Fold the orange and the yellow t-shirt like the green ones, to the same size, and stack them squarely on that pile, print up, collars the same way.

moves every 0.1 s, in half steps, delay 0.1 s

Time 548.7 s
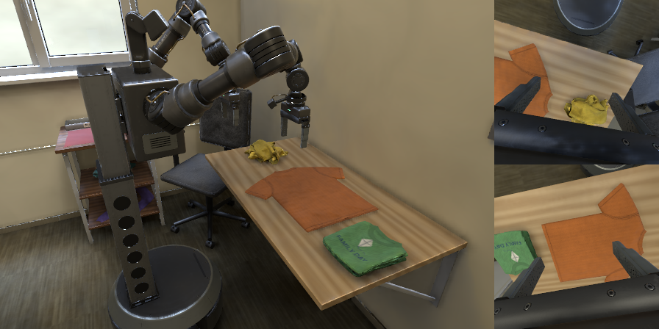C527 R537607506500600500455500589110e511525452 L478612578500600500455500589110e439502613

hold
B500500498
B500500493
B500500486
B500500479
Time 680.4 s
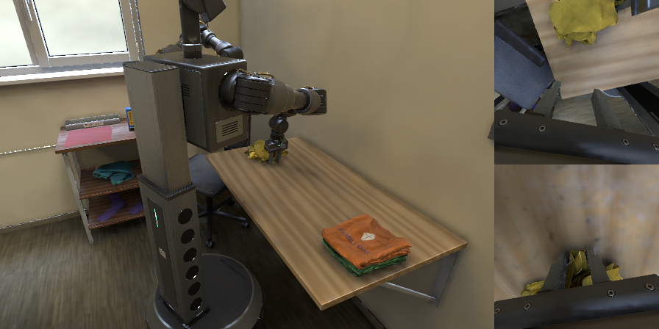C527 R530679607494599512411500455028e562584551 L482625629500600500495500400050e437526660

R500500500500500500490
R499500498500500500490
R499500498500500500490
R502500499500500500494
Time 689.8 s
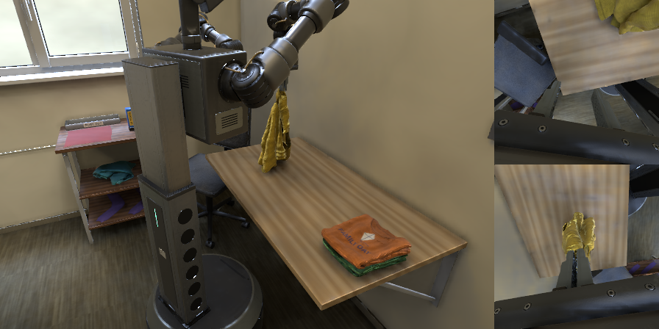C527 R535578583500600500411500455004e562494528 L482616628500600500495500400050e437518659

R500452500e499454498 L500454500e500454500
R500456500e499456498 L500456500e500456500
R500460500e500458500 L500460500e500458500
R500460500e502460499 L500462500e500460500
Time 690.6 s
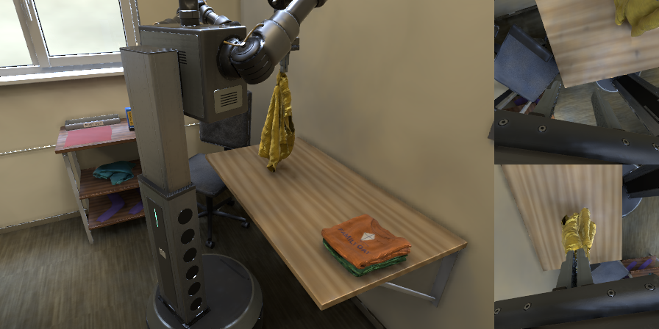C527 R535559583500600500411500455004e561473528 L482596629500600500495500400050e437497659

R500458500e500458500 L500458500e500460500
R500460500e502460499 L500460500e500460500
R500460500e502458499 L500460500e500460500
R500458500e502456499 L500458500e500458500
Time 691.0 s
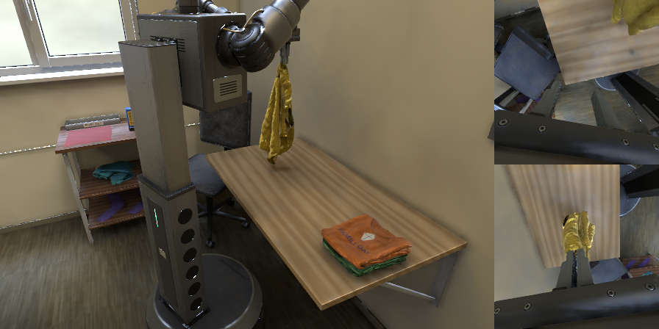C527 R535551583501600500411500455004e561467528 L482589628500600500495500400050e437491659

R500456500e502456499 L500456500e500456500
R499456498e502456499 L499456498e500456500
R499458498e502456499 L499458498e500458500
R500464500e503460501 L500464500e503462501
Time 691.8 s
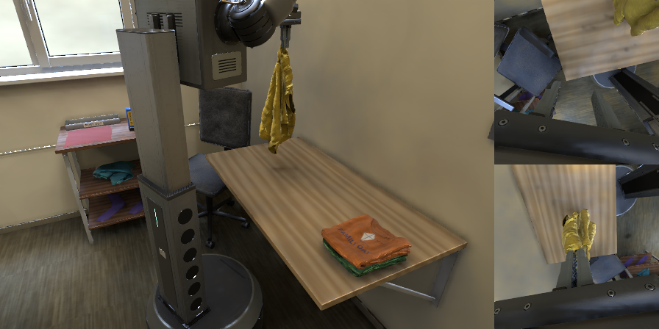C527 R535537583501600500411501455004e562452528 L482575628500600500495500400050e438476659

hold
hold
hold
hold
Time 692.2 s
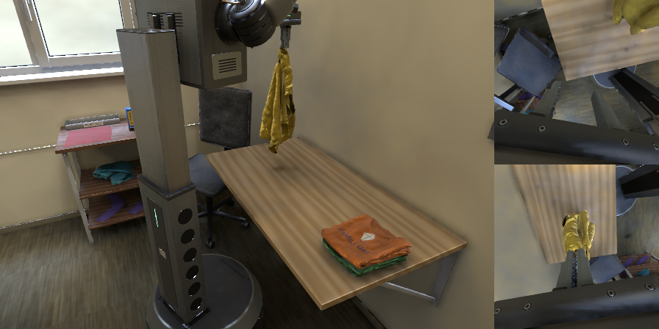C527 R535537583501600500411500455004e562452528 L482575628500600500495500400050e438476659

R500498500
hold
hold
hold
hold
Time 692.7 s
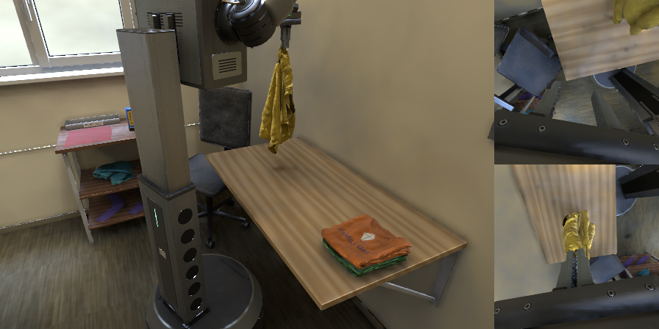C527 R535537583501600500411500455004e562452528 L482575628500600500495500400050e438476659

hold
R500498500500494500500 L501500502497502499520
R499498498500488500500 L503500501496506499500
R497500499500482500500 L503502503495510497500
R497500499500476500500 L505504503492512494500
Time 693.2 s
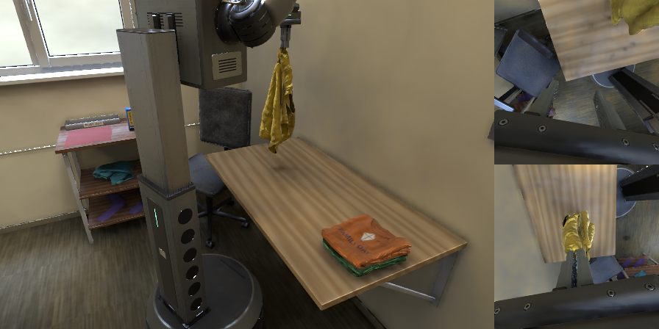C527 R535537583501600500413500450004e562452528 L482575629501600498492498400064e437477660

R497498497500470500500 L508506504489514493500
R497498497500466500500 L509506503487518494500
R499498496501464502500 L510506505487520492500
R499498496501464502500 L510508505486520490500
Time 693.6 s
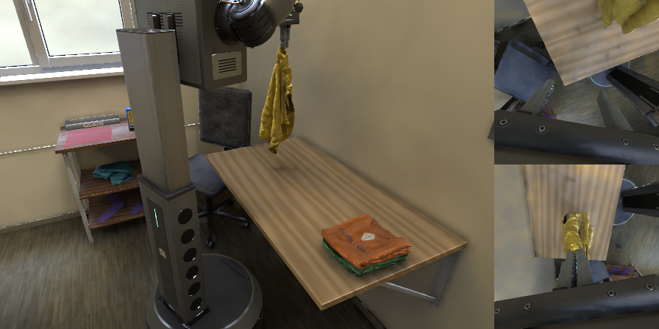C527 R535537582500600500426500433004e562451528 L484576630505599491480492402070e432480662

R499498496500464500500 L510508505486518490500
R499498496500464500500e492490496 L509508503488518489500
R497498497500462500500 L509508503488518489500
R496498495500462500500 L508508504487518487500
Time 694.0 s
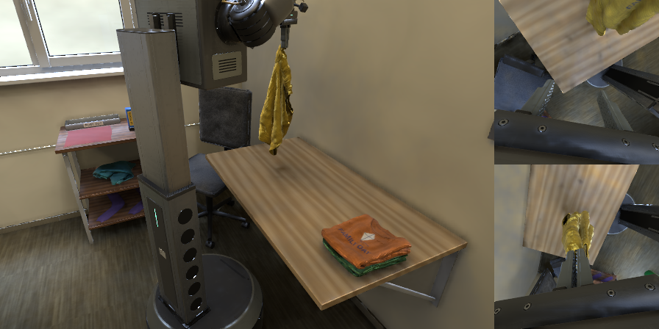C527 R534537581500600500448500414004e561449527 L486578631511597479465484408070e426485665

R498500494500464500500 L508510506487516487500
R499500496500464500500 L510510505487516487500
R499500496500464500500 L509510503488516489500
R497498497500464500500 L509508503487516487500
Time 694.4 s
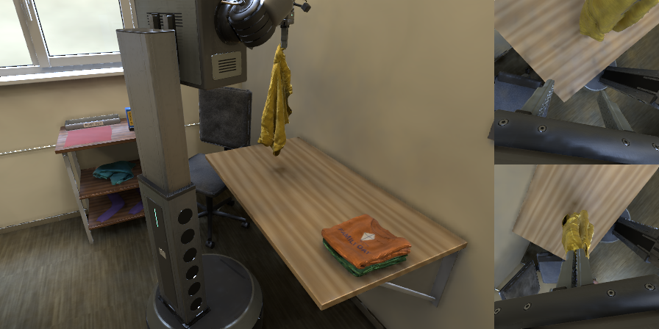C527 R534537581500600500469500405004e561449526 L488580632515594470454480413070e422489667

R497498497500464500500 L509510503487514487500
R497498497500462500500 L508510504487514487500
R499500496500462500500e496490495 L508510504487514487500
R499500496500464500500 L508510504489512487500
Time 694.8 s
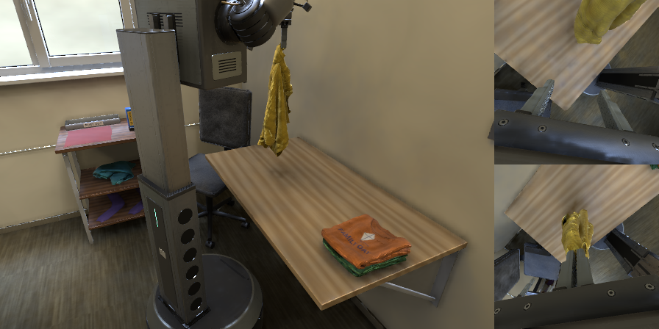C527 R533537580500600500498500400004e560448526 L489582633520589459442477421070e418494668

R499500496500464500500 L508512504489512485500
R499498496500464500500 L508512504487512485500
R497498497500464500500 L508512504487512487500
R497500497500464500500 L508510504489510487500
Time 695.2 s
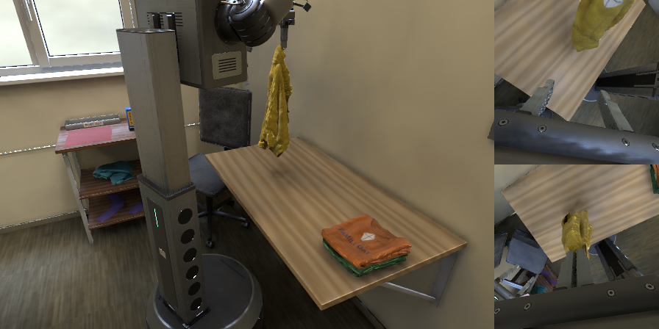C527 R533537579500600500521500402004e560447525 L491584633524584451435477428070e416498669

R498500494501464502500 L508512504489508485500
R498498494501464502500 L507512502487508485500
R497498497500464500500 L507512502487508487500
R497500497500464500500e489490499 L507512502489508487500
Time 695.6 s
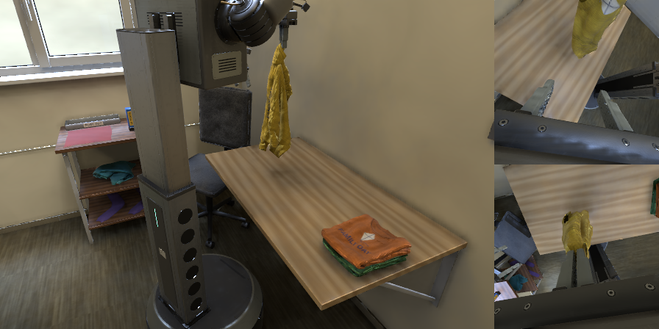C527 R533537579500600500545500411004e560446524 L492587634529577442428478434070e414503669

R497500497500464500500 L507512502489508485500
R499500496500462500500 L506512500487508485500
R499498496500462500500 L508512499487508485500
R499498496500464500500 L510514499489506485500
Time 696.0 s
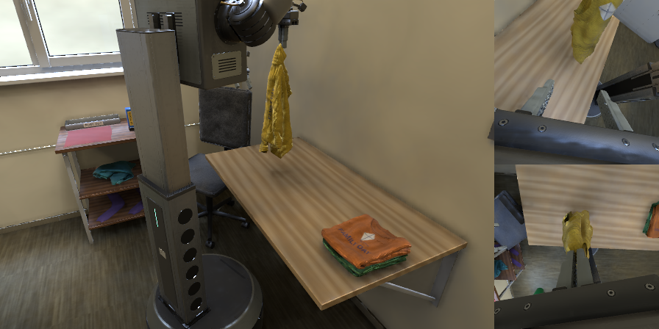C527 R532537578500600500567500426004e558445524 L494589634533568435422480440070e414508669

R499500496500464500500 L510516497489506485500
R499500496500464500500 L508514498489506485500
R497500497500464500500 L510514497489506485500
R497498497500464500500 L509516495487504487500
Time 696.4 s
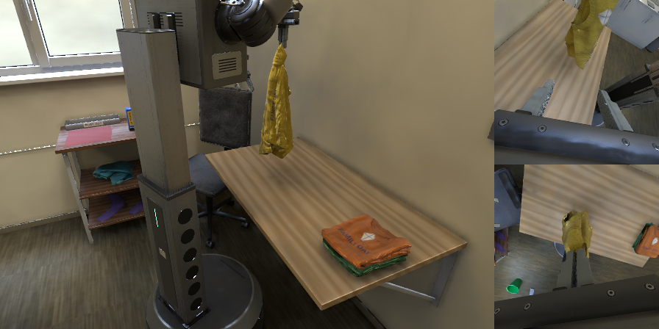C527 R532537577500600500585500448004e558444523 L496593634537558427417485446070e415515669

R499500496500464500500 L509516495487504487500
R499500496500464500500 L509516495489504485500
R499500496500464500500e492492496 L511516494489504485500
R499498496500464500500 L510516493487504485500
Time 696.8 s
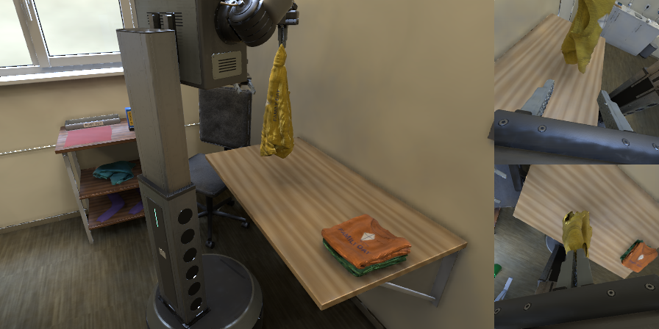C527 R532537577500600500595500468004e557443523 L498596633539549422414488449070e416520669

R496498495500464500500 L510516493487504485500
R496498495500462500500 L508518493487504485500
R499500496500462500500 L510518493487502487500
R499500496500464500500 L510518491487502487500
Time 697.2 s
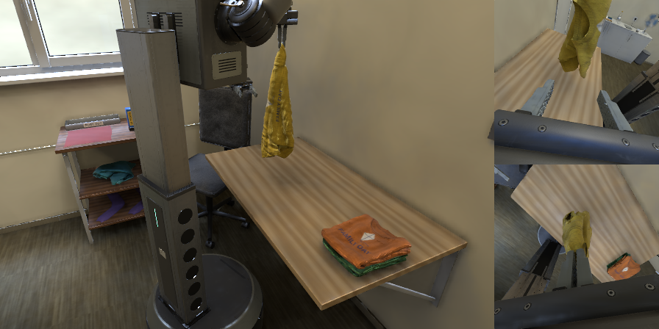C527 R531537576500600500600500498004e556442522 L500600632542536416412493453070e419530666

R499500496500464500500 L510518491487502487500
R499500496500464500500 L510518491487502487500
R499500496500464500500 L510518491487500487500
R497498497500464500500e491492499 L508516491487500487500
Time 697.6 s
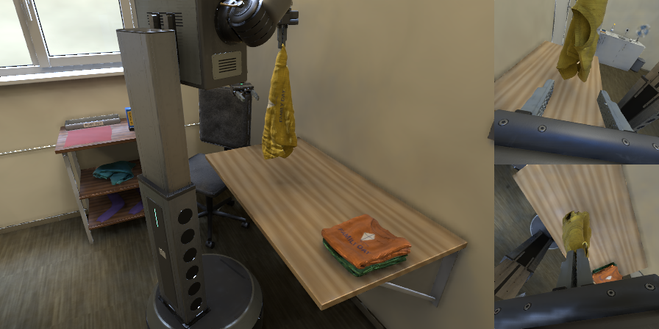C527 R531537575500600500597500523004e556442522 L502603630543525413411497455070e422539664

R497498497500468500500 L508516491488500489500
R499500496500472500500 L506512494491500490500
R499500498500478500500 L504510494494500494500
R499500498500486500500 L503506497494500496500
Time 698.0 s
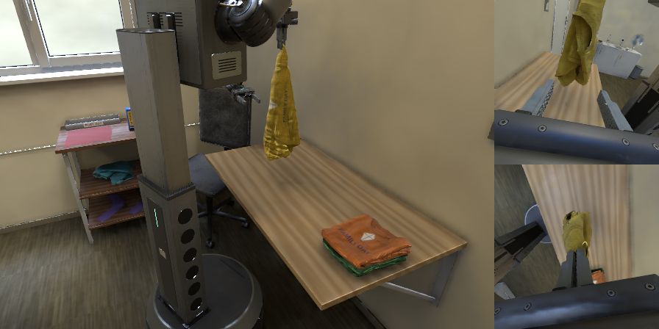C527 R531537575500600500591500542004e555440521 L503606629544516412411500455070e424545661

L502504499
R500498500500498500500
R500498500 L499500498
hold
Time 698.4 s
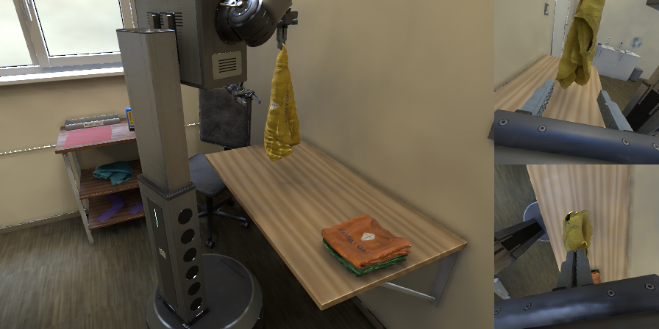C527 R531537575500600500589500545004e555440521 L504607628545514412411500455070e424547660

hold
hold
hold
hold
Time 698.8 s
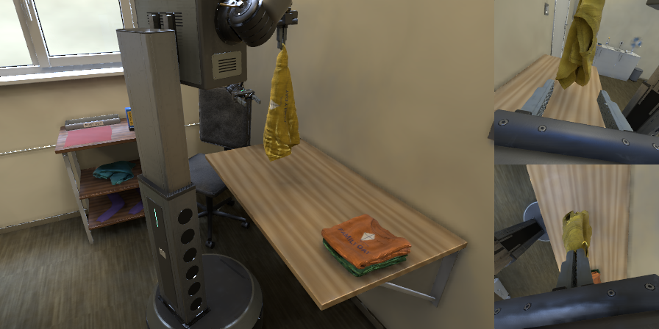C527 R531537575500600500589500545004e555440521 L504607628545514412411500455070e424547660

hold
hold
hold
hold
hold
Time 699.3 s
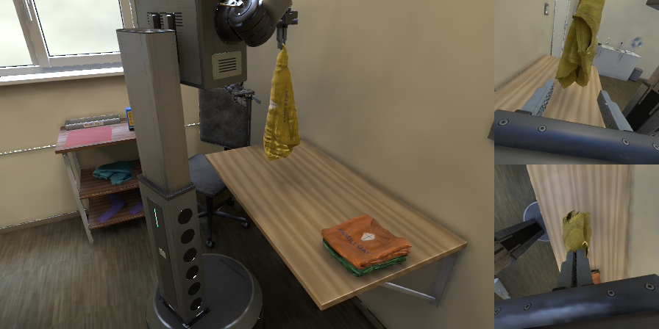C527 R531537575500600500589500545004e555440521 L504607628545514412411500455070e424547660

hold
hold
hold
hold
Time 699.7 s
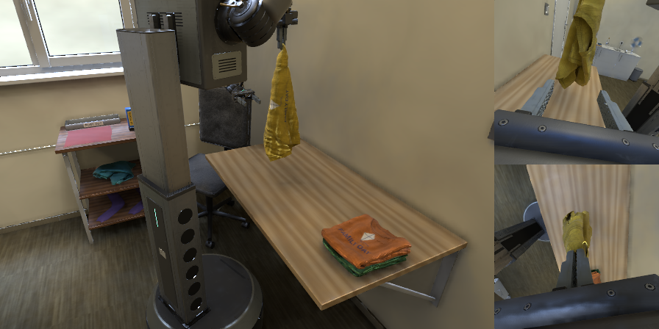C527 R531537575500600500589500545004e555440521 L504607628545514412411500455070e424547660

hold
L503504489500500500486
L505508477
L510516461
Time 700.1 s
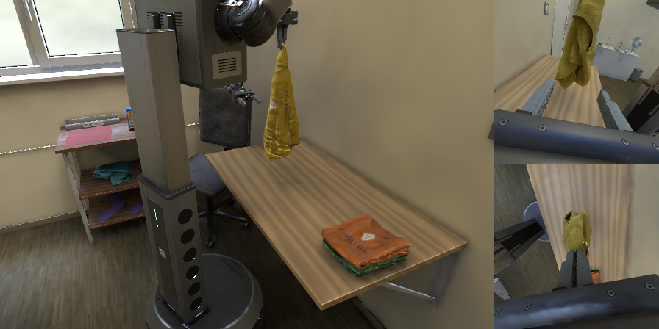C527 R531537575500600500589500545004e555440521 L504608626545514412411500455063e424547660

L513520450
L514524441
L514524439
L514524441
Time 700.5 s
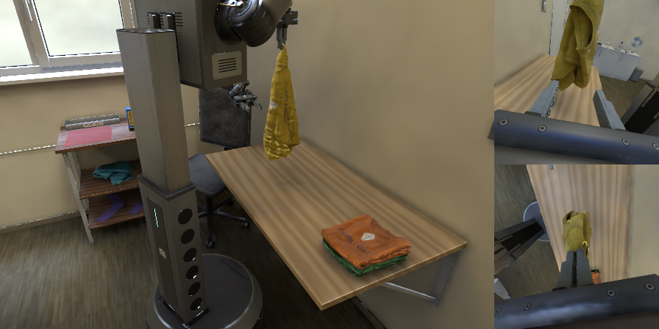C527 R531537575500600500589500545004e555440521 L507612615544514412411500455056e426552657

L513524441
L513524441
L514524441
L514524441
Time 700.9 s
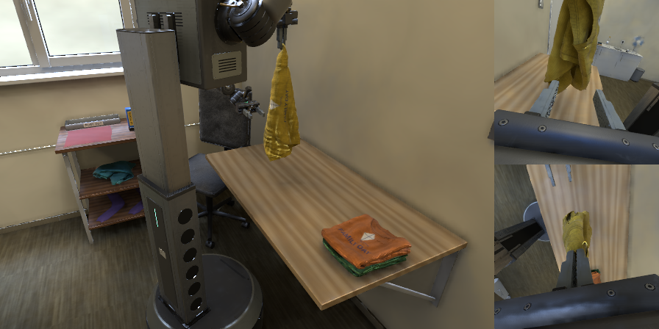C527 R531537575500600500589500545004e555440521 L509617605544514412411500455056e428555655

L513522443
L510518453
L507512468
L503508484
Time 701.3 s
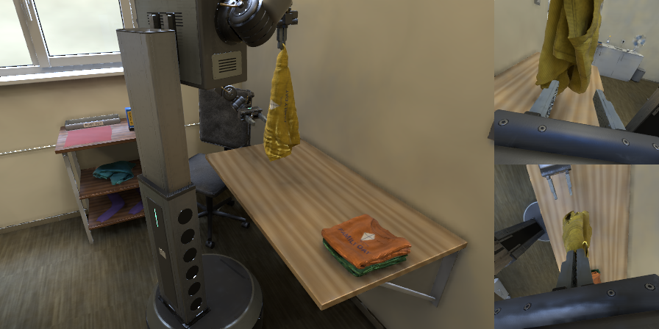C527 R531537575500600500589500545004e555440521 L512621594545514412411500455056e431560651

hold
L500500500
hold
hold
L499500492
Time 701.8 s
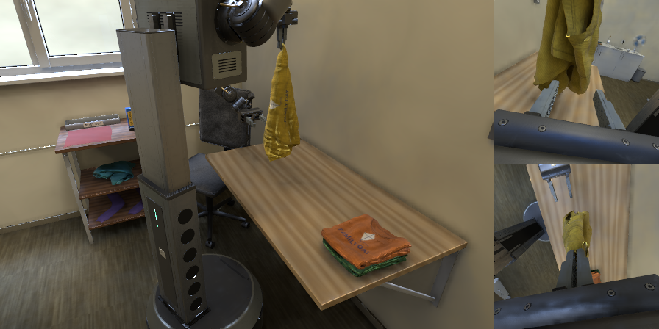C527 R531537575500600500589500545004e555440521 L512621593545514412411500455056e431561650

L501502483
L502504468
L505504458
L508504453
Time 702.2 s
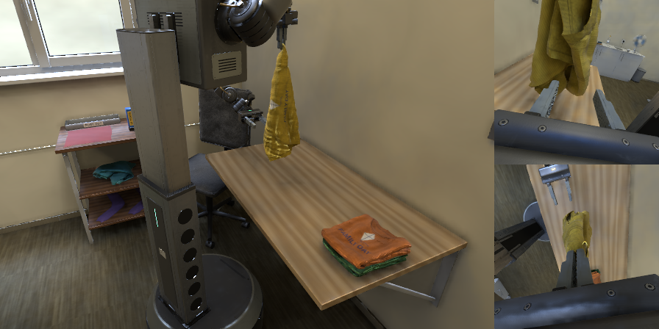C527 R531537575500600500589500545004e555440521 L513622587545514412411500455056e432563649

L511504455
L512504454
L515506455
L516506457
